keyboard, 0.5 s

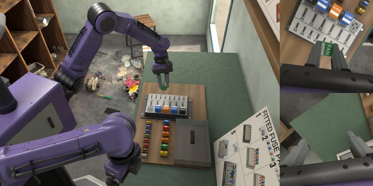R -80 612 299, 0 100 0, 48 0 88, 94. L 65 778 860, 6 94 -34, -99 0 -16, 27. Base. Camera 905, -5 69 72, 100 7 0

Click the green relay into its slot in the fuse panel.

L> a26 f1 s30 q21 x27
